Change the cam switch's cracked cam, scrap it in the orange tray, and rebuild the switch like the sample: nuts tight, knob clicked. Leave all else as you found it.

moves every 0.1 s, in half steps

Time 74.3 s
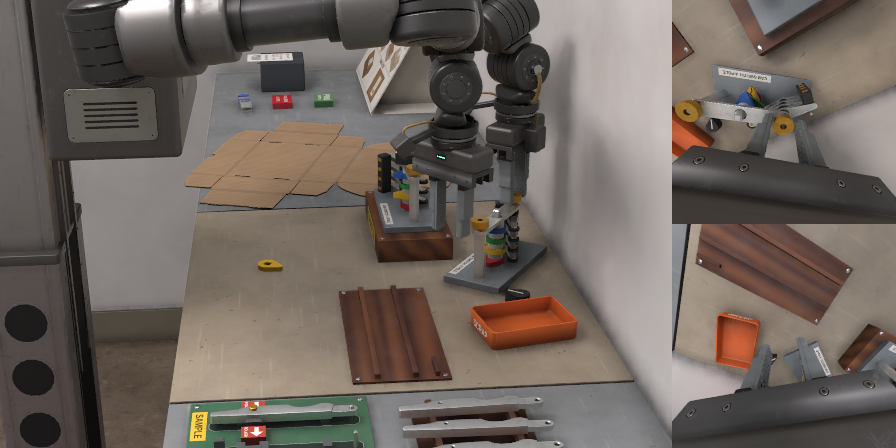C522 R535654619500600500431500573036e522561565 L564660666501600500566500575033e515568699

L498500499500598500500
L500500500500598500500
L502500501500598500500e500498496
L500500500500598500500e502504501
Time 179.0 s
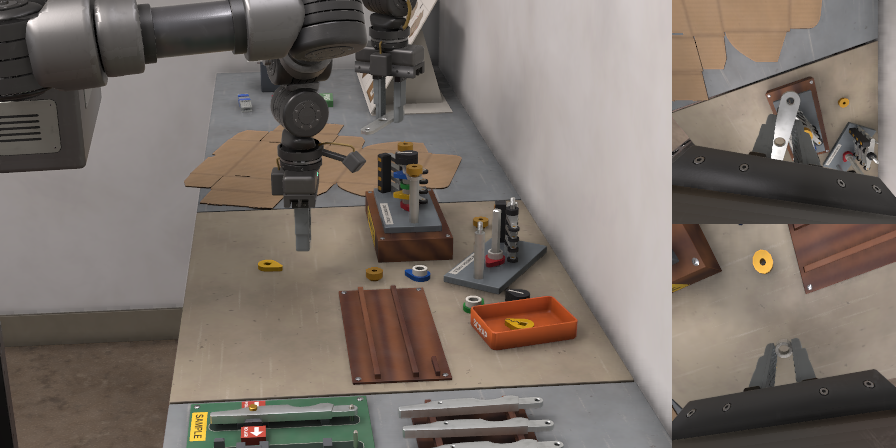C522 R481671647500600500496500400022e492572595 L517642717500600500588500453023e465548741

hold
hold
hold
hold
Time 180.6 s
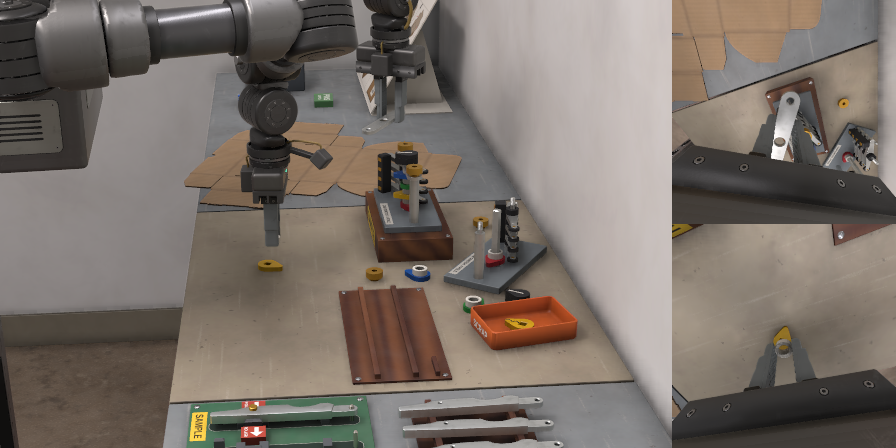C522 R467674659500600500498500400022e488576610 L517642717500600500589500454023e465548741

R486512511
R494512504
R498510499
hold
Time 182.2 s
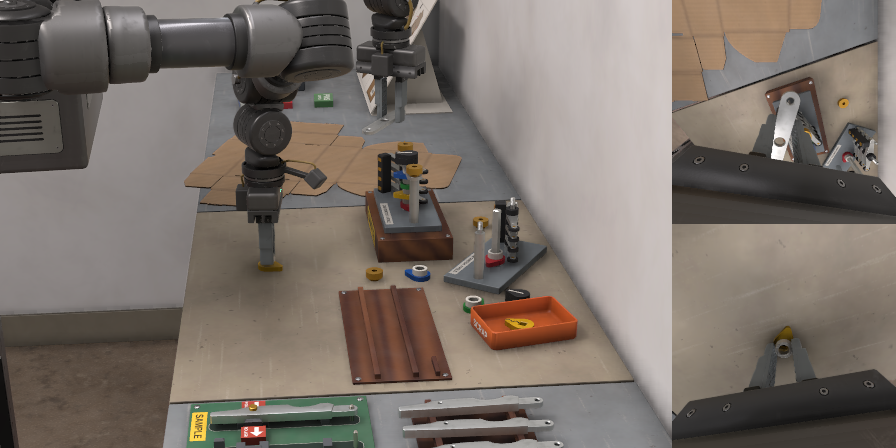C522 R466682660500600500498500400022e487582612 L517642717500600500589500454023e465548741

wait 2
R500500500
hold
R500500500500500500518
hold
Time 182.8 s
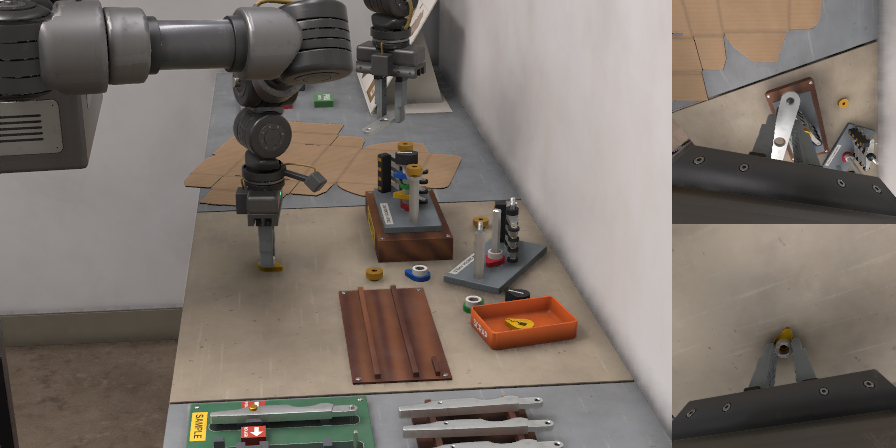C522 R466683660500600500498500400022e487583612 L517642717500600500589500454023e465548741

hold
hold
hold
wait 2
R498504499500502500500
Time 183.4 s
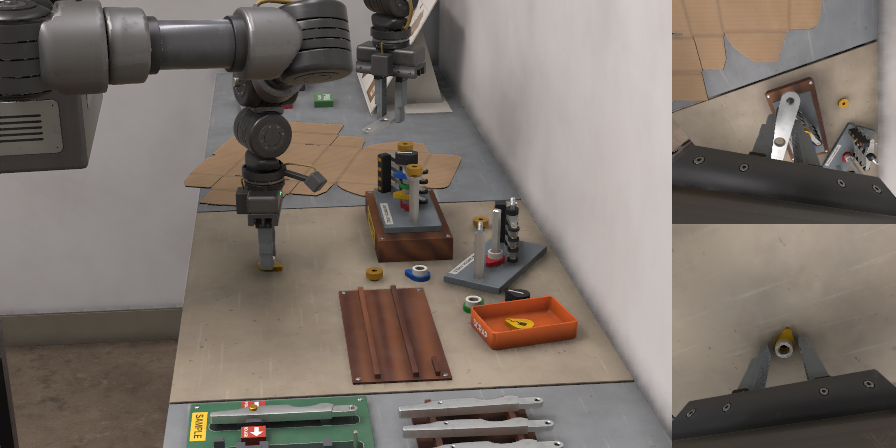C522 R466683660500600500498500400040e487583612 L517642717500600500589500454023e465548741

R498506499500504500500
R500508500
R500508500
hold
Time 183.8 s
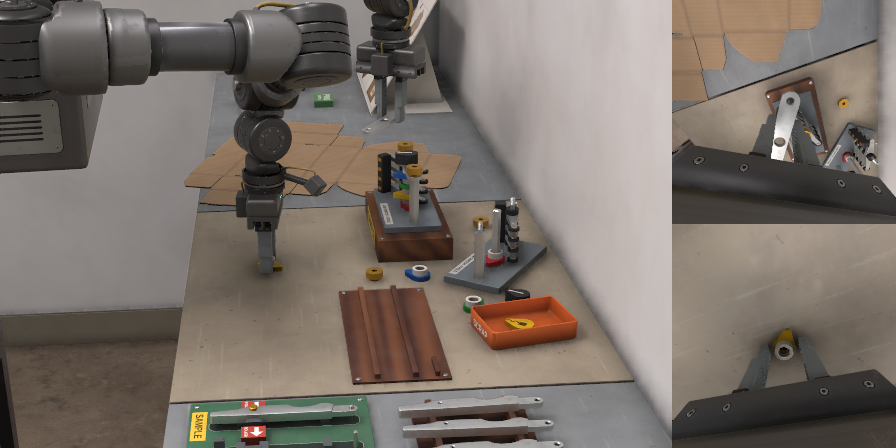C522 R466685660500600500496500400040e487585612 L517642717500600500589500454023e465548741

hold
R500500500
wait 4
R498500499500502500486
hold
hold
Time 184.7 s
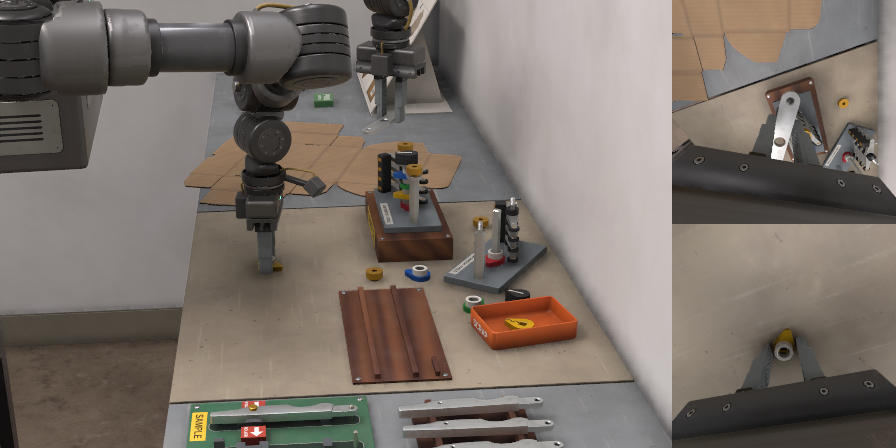C522 R465685660500600500495500400030e487585612 L517642717500600500589500454023e465548741

hold
R500500500500498500493
hold
R500494500
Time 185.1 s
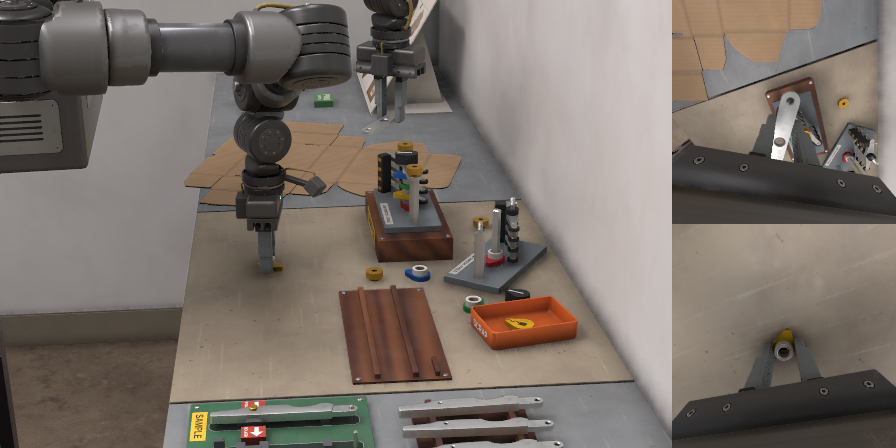C522 R465685660500600500496500400030e487585612 L517642717500600500589500454023e465548741

R500484500
R504472500
R509462500e504464497
R521460499
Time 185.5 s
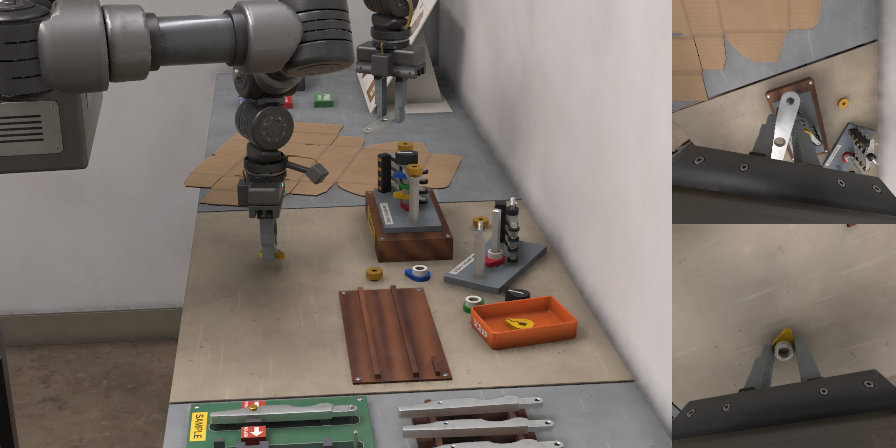C522 R467679660500600500496500400030e488580611 L517642717500600500589500454023e465548741

R533464500
R547466500
R558464499
R560464499
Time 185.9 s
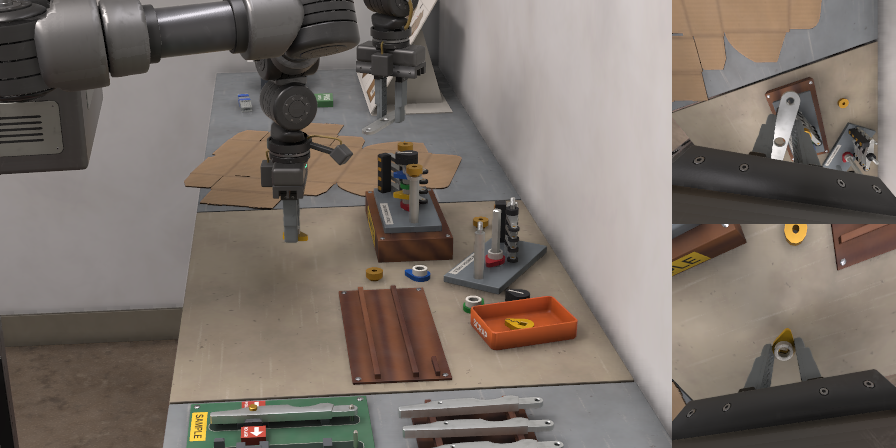C522 R478671660500600500496500400030e489574608 L517642717500600500589500454023e465549741

R551470500
R538476500
R524484500501502498500
R513492500
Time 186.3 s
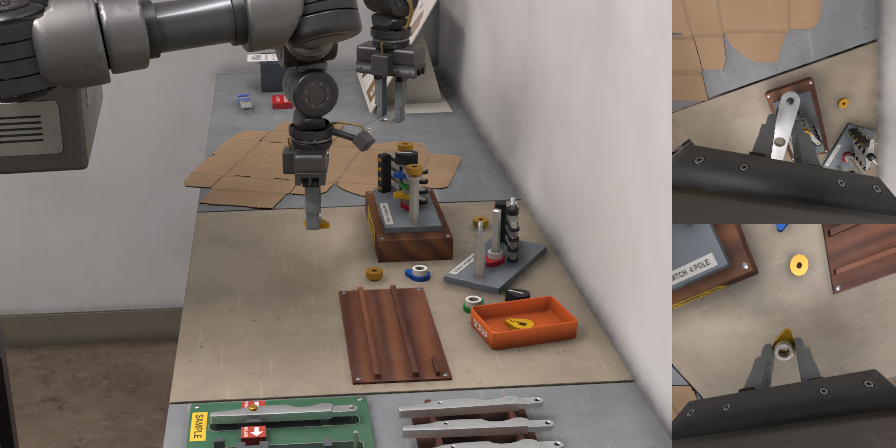C522 R485667660500600500495500400030e489570605 L517642717500600500589500454023e465549741

hold
hold
hold
B504500499
B515500495
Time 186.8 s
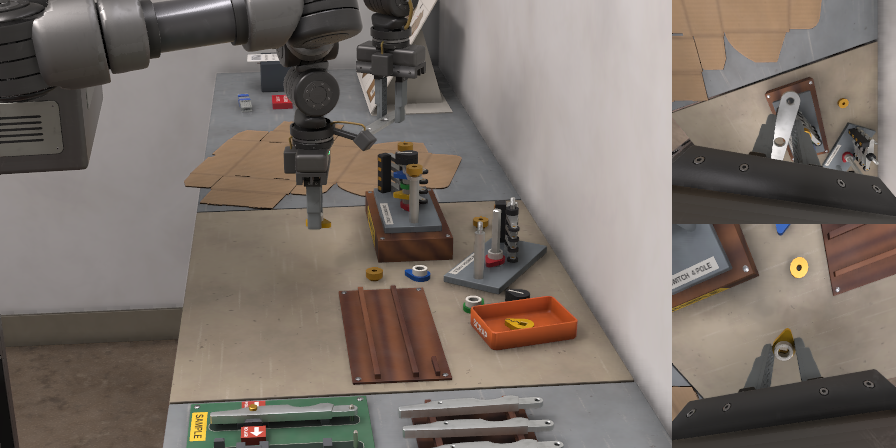C522 R485666659501600500495500400030e490570605 L518641717500600500589500453023e465549741

B530500490
B543499485
B550499482
B553499482
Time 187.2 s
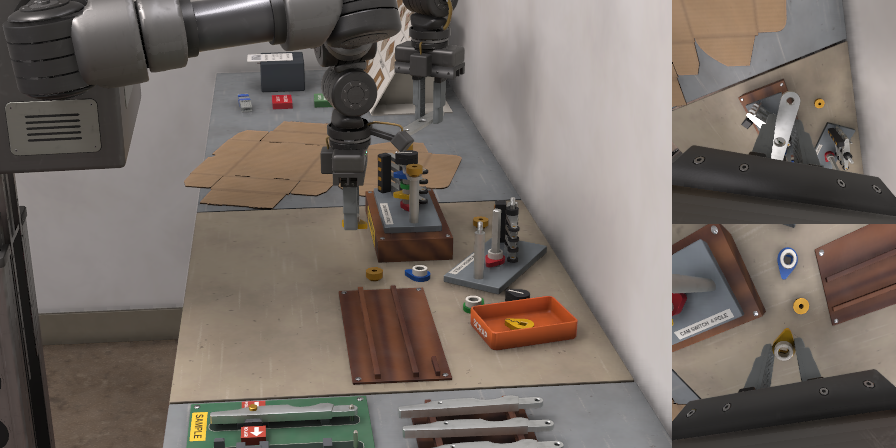C522 R503667657500600500491500400030e505569603 L538642713500600500587500450023e486549740

B549499484
B540499486
B526500492
hold
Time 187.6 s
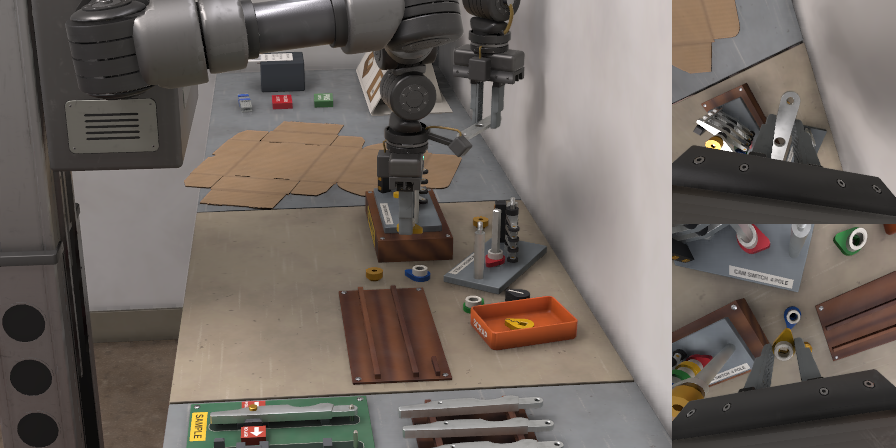C522 R522667654500600500487500401030e521570599 L559642708499600500584501447023e507549737

hold
R491494500
hold
hold
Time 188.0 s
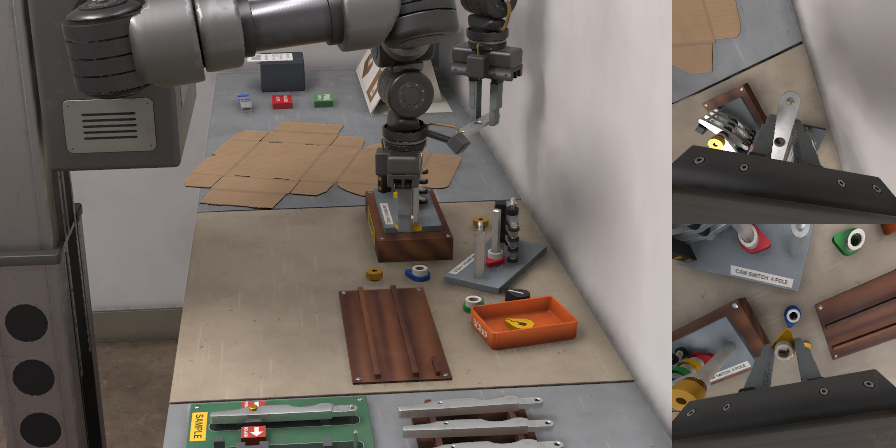C522 R520666654501600500487500401030e521569599 L557641709501600500585500447023e507548737

hold
hold
hold
hold
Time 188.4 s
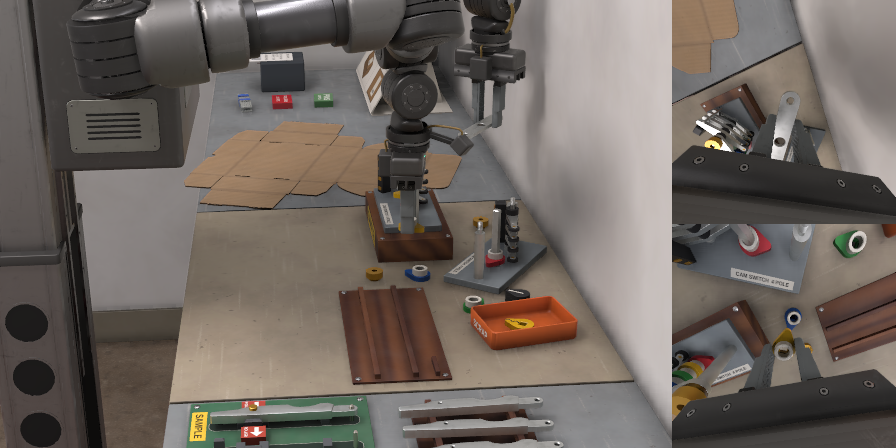C522 R521667654500600500487500401030e521569599 L558642709500600500585500447023e507549737

hold
hold
R503496499500506500500
R504490500500514500500
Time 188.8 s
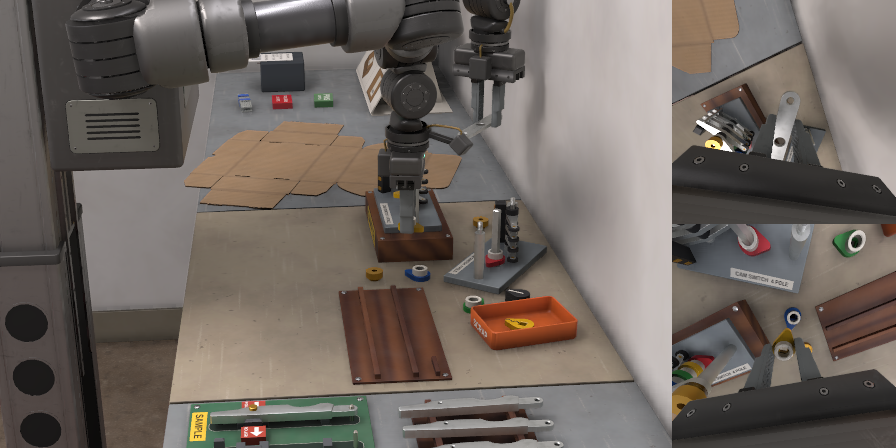C522 R522666654500600500486500401030e521569599 L558642709500600500585500447023e507549737

R509488500500526500500
R513490500500538500500
R521490499500552500500
R525486499500562500500
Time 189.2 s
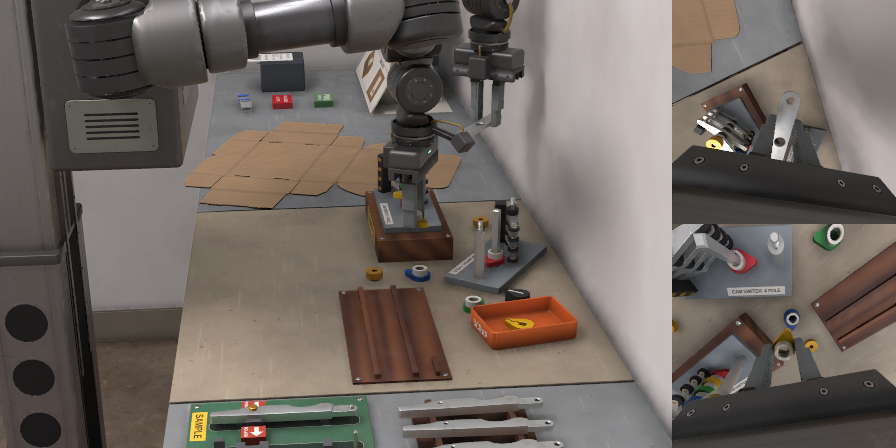C522 R524664654500600500460500408030e521570598 L558642709500600500585500447023e507549737

R527484499500568500500e497484501
R527484499500572500500e498480504
R527482499500572500500e499488502
R527484499500572500500e498486504
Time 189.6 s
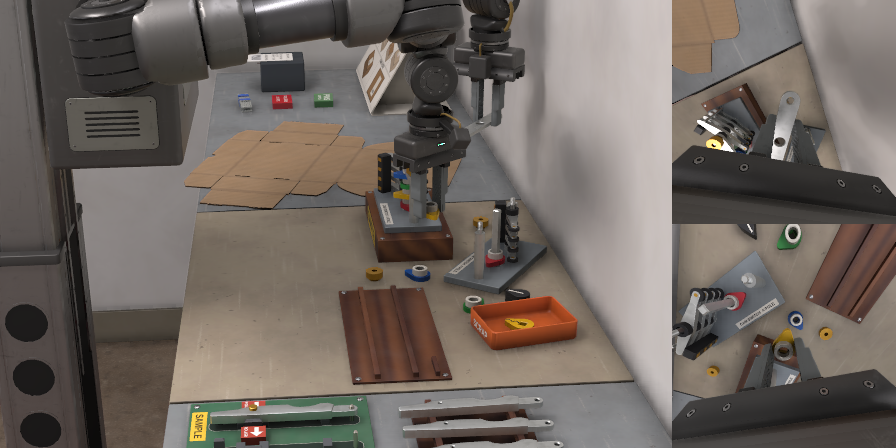C522 R530660654500600500419500441030e521567598 L558641709500600500585500447023e508548737

R528486498500572500500e498490504
R529482498500574500500e499492502
R527484499500574500500e497488505
R527484499501572498500e497490507
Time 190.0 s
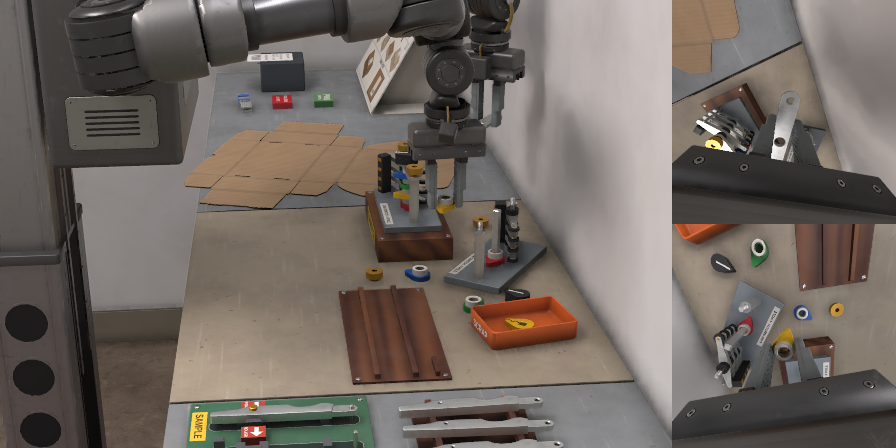C522 R536657653500600500400500491030e521565599 L558642709500600500585500447023e508548737

R529484500499572497500e497496505
R527488499500572500500e497494507
R527492499500572500500e498498510
R527494499500572500500e498506508
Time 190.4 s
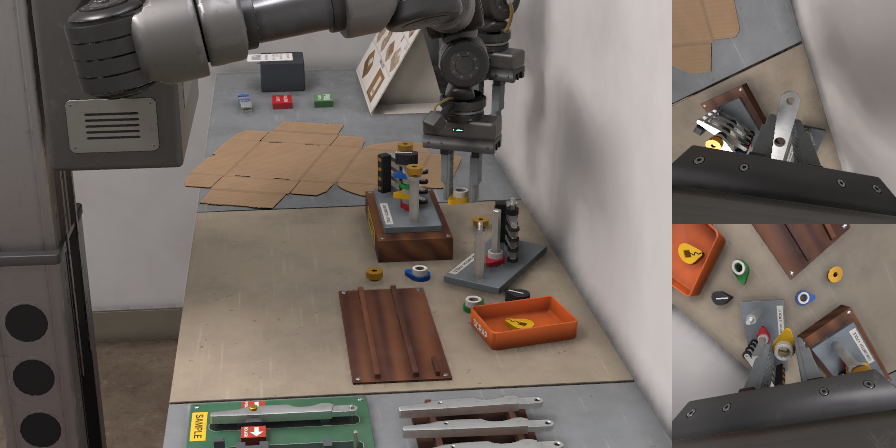C522 R542655653500600499410501543030e520564600 L558642709500600500585500447023e507548737

R527498499500572500500e498502510
R527500499500572500500e498504510
R527498499501572498500e498510508
R527500499501574498500e500518509
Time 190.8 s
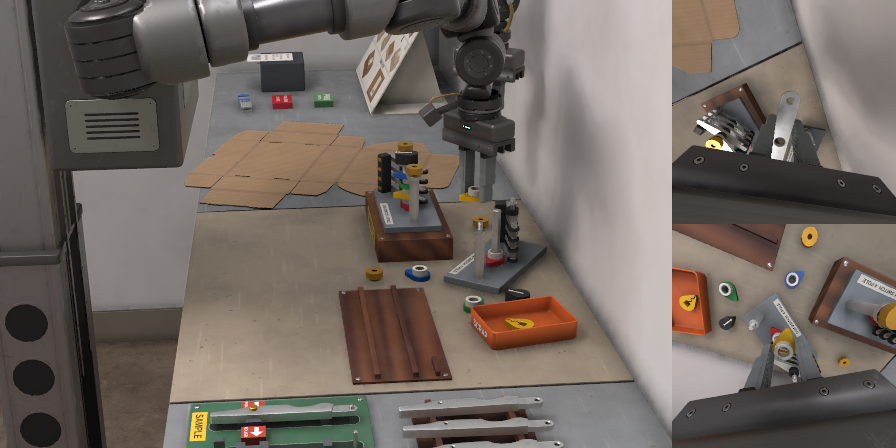C522 R548654653500600500445500584030e520565603 L558642709500600500585500447023e507549737

R527500499500572500500
R527500499500568500500
R522502499500558500500
R518500500501548498500
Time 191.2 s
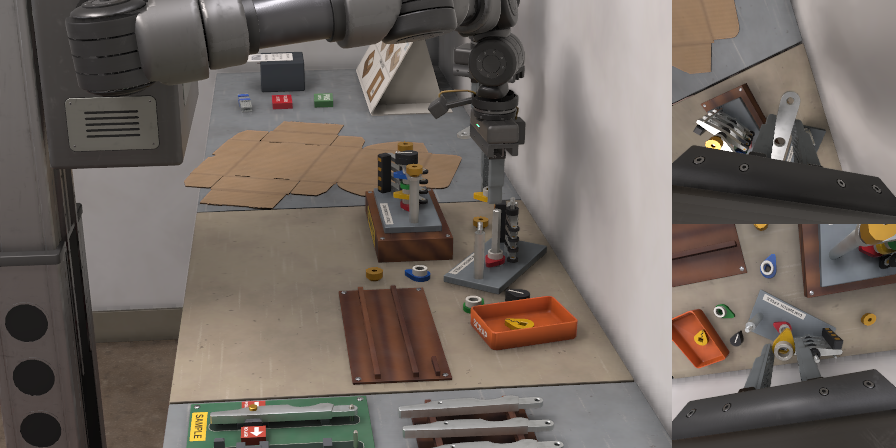C522 R554654653500600500492500600030e520569606 L558642709500600500585500447023e508548737

R511504501501534498500
R507508499500522500500
R504510500500510500500
R502512501
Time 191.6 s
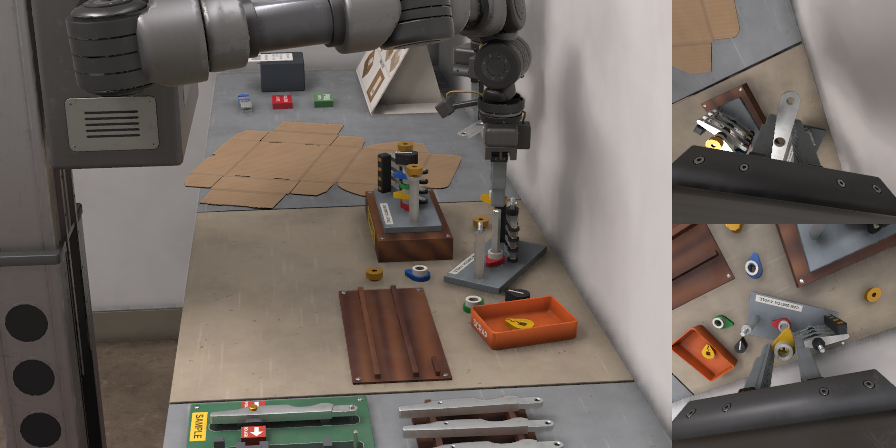C522 R556656653500600500510500599030e519572607 L558642709500600500585500447023e508548737

R500508500500500500500
R498504499
hold
hold
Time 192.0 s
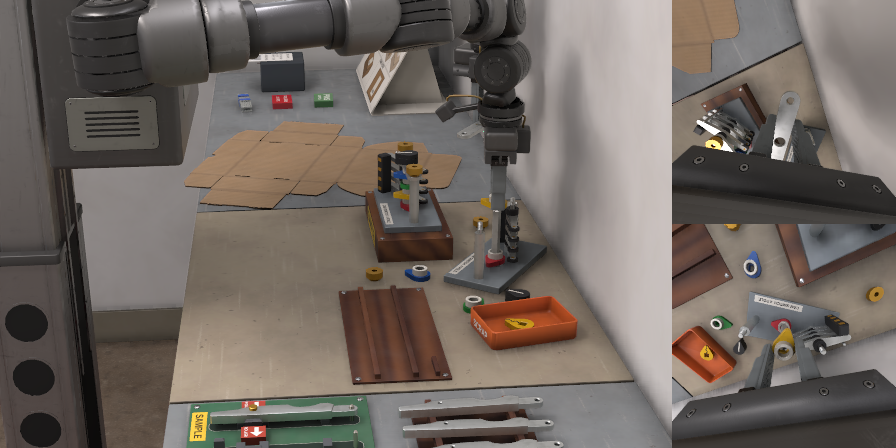C522 R556657653500600500510500599030e519573607 L558642709500600500585500447023e508548737

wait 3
R500502500500502500500
R500506500
R500510500
R501512498
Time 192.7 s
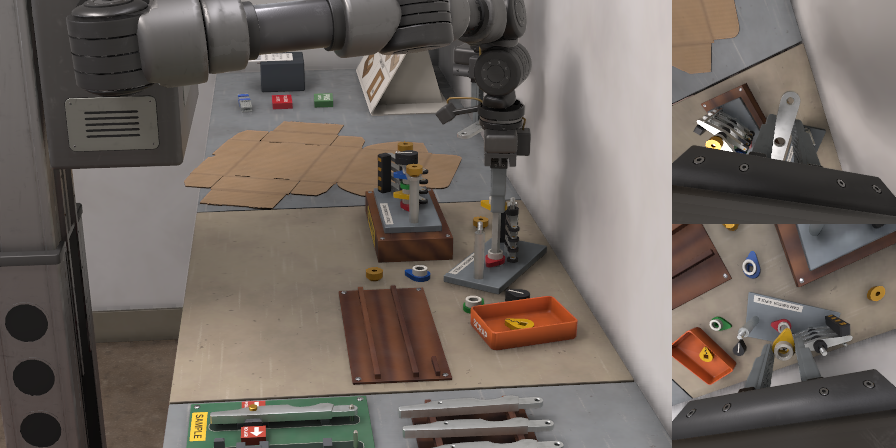C522 R556659653500600500511500599030e519574607 L558642709500600500585500447023e508548737

R501514498
R498518499
R500528500
R500536500
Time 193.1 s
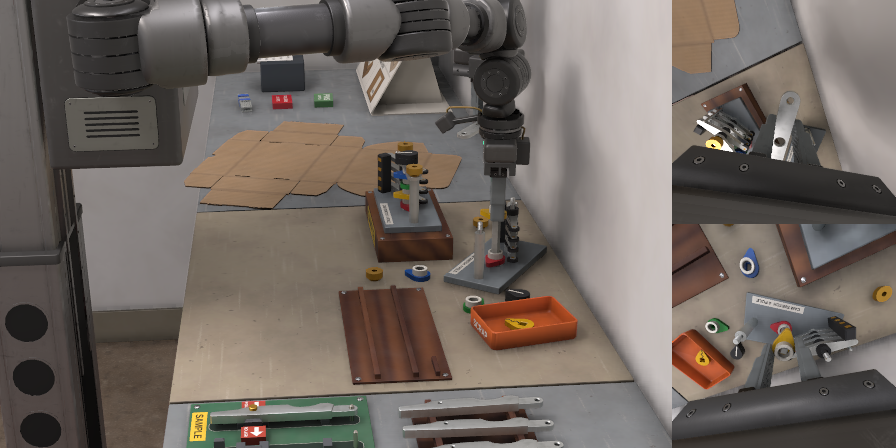C522 R556663653500600500511500599030e519577608 L558642709500600500585500447023e508548737

R500540500
R500540500
R500540500
R500540500
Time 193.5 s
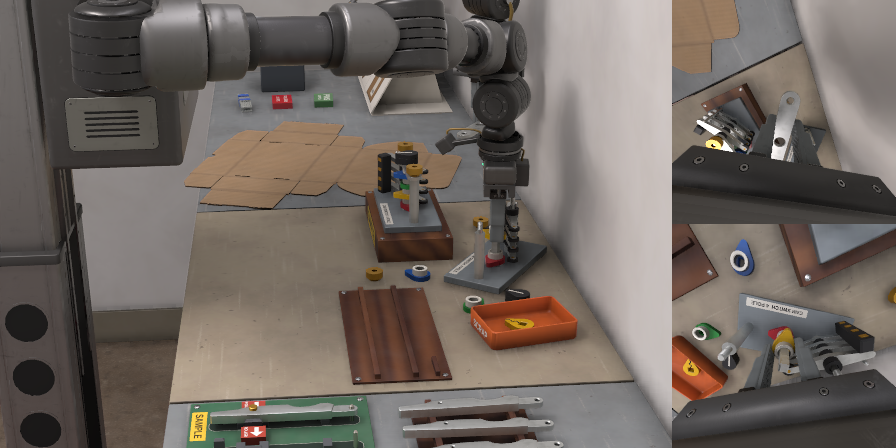C522 R556672653500600500511500599030e518583610 L558642709500600500585500447023e508548737

R500530500
R500520500
hold
R500502500
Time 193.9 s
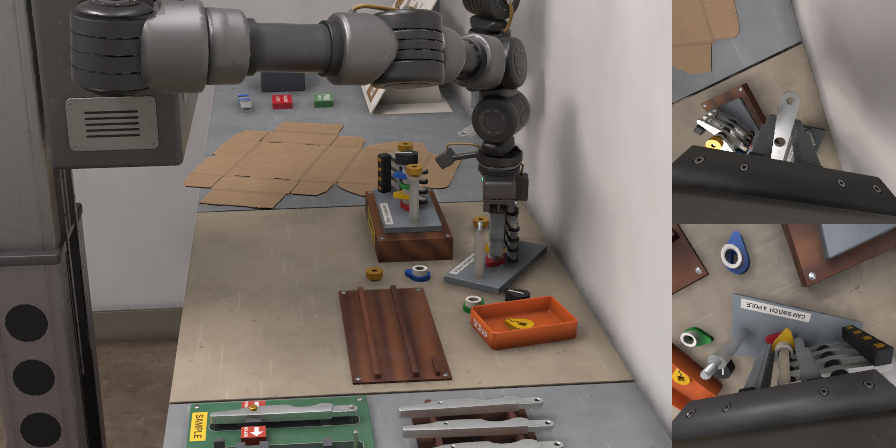C522 R556676653500600500511500599030e518586611 L558642709500600500585500447023e508548737

hold
hold
R500502500500500500510
hold
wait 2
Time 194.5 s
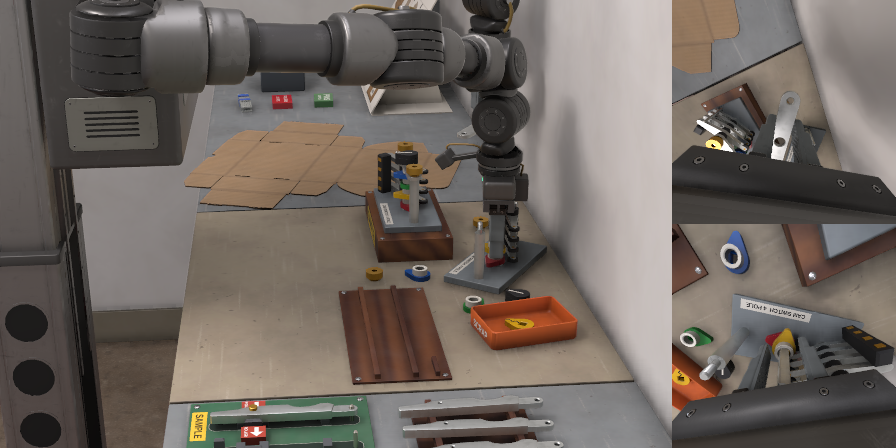C522 R556677653500600500511500599040e518586611 L558642709500600500585500447023e508548737

hold
hold
R498492499
R498482499
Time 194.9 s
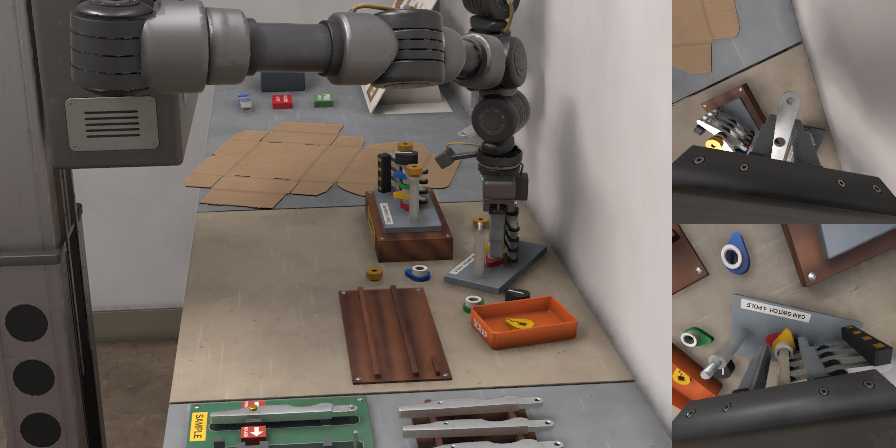C522 R556676653500600500511500599040e518586610 L558642709500600500585500447023e508548737

R500466500e508470488
R500446500e509456486
R498432499e506452487 Le500498500
R500426500e502452490
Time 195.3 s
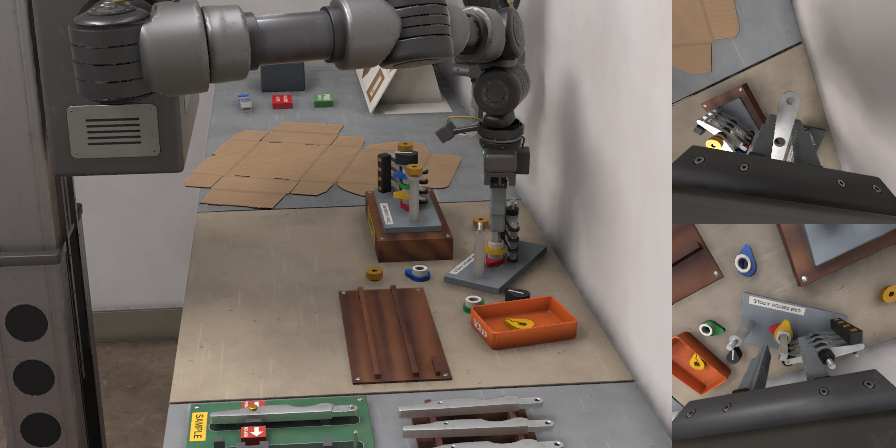C522 R556663653500600500511500599040e519578608 L558641709500600500585500447023e507549737

R499442497e502460492 Le504496500
R496460494500498500500
R498474490500494500500
R492494479499488502500
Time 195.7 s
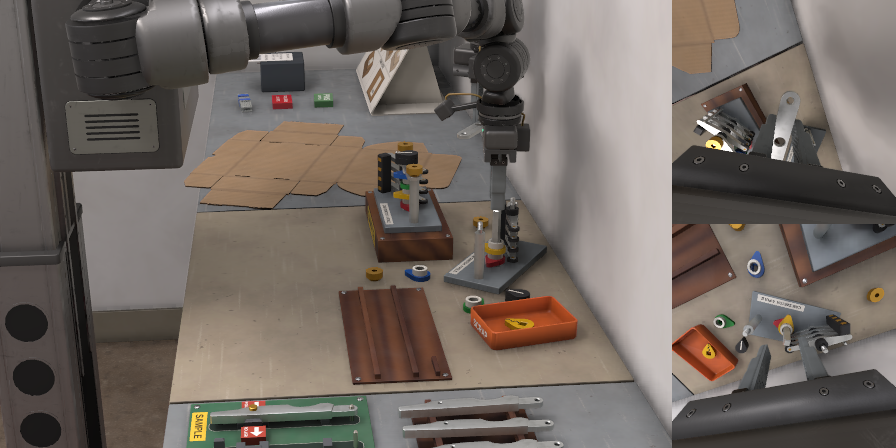C522 R555656651500600500508500600040e520571605 L558642709500600500585500447023e507549737

R488496465500482500500
R483498452500476500500e515480434
R478500439502468501500e512472428
R477500432502464501500e510474423
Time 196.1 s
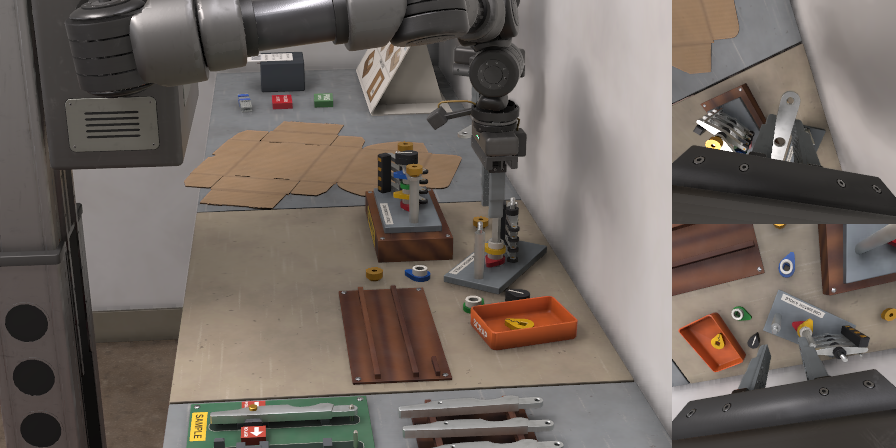C522 R552656640500600500488500599040e522567593 L558642709500600500585500447023e508548737

R473502430500462500500
R477500432500464500500
R476518433499466502500
R480536440499468502500
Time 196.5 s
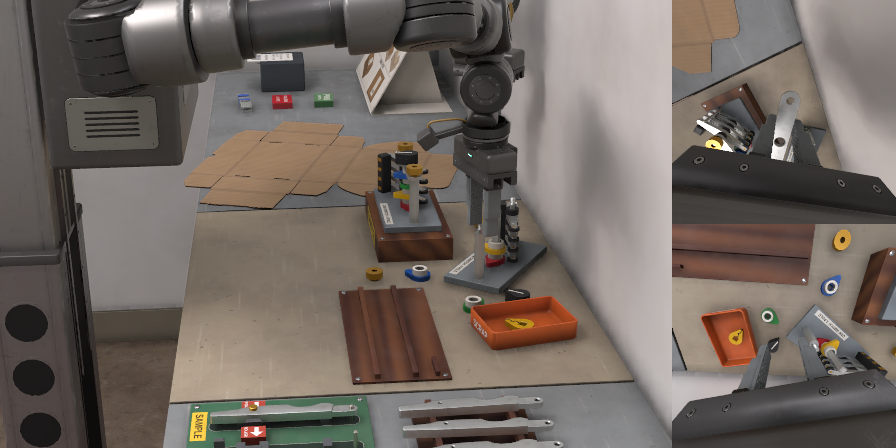C522 R546658626500600500462500593040e523565576 L558642709500600500585500447023e508548737

R482558449500472500500
R487574463500480500500
R491578476500488500500
R494568489500494500500
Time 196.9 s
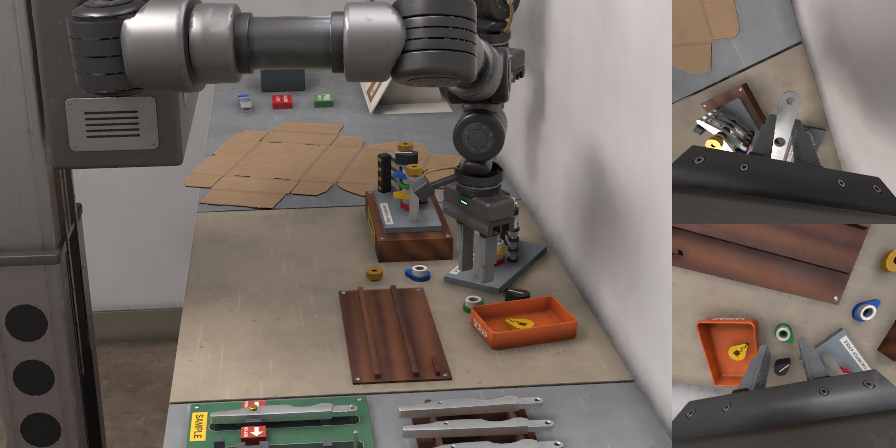C522 R544674619500600500451500587040e523574569 L558642708500600500585500447023e508548737

R497548496
R498528499
R500514500
hold
